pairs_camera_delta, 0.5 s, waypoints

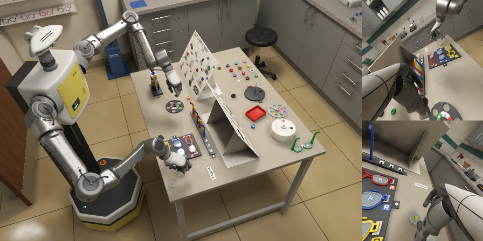R -3 255 1457, 6 67 74, 98 10 -17, 24, tips 15 23 122, 17 79 124, 7 47 80, -11 44 72. L -43 -160 1694, 6 67 74, -59 -57 57, 15, tips 16 -29 122, 18 -72 123, 7 -47 80, -11 -44 71. Base. Camera 1298, -7 -67 -74

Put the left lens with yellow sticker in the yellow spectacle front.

R: position x=+6 y=+33 z=+36 rotation rx=+0.1 ry=+0.5 rz=-0.4 thumb thumb_x=+0 thumb_y=+0 thumb_z=+0 index index_x=+0 index_y=-1 index_z=+0 middle middle_x=+0 middle_y=+0 middle_z=+0 ring ring_x=+0 ring_y=+0 ring_z=+0 | L: position x=+0 y=+0 z=+0 grip=+1 thumb thumb_x=+0 thumb_y=+0 thumb_z=+0 index index_x=+0 index_y=+1 index_z=+0 middle middle_x=+0 middle_y=+0 middle_z=+0 ring ring_x=+0 ring_y=+0 ring_z=+0 | base forward=+0 left=+0 turn_left=+0.0
